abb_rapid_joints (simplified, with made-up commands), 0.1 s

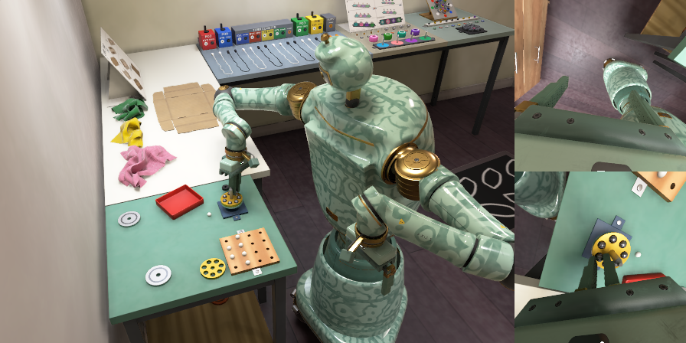R joints 83 62 -73 140 111 -109 -6, 399 -216 61, 15 8 -99, 88 45 17, 13. L joints 87 84 -58 144 151 -128 107, 313 320 136, -9 0 -100, 0 -100 0, 110. Torso joints 213. Base. Camera 843 780 924, -38 -71 -59, -87 50 -4
T_ROB_R: MoveAbsJ [83.2,61.7,-73.0,139.7,110.5,-109.4,-6.3], v10, fine, tool0;
T_ROB_R: g_MoveTo 13.0;
T_ROB_L: MoveAbsJ [86.6,84.4,-58.3,143.8,150.9,-128.0,106.5], v10, fine, tool0;
T_ROB_L: g_MoveTo 110.0;
Set_torso [213.5];
Set_base [0.0,0.0,0.0];

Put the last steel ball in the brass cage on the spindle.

T_ROB_R: MoveAbsJ [83.1,61.6,-73.2,139.6,110.3,-109.4,-5.9], v10, fine, tool0;
T_ROB_R: g_MoveTo 16.1;
T_ROB_L: MoveAbsJ [86.6,84.4,-58.3,143.7,150.9,-128.0,106.5], v10, fine, tool0;
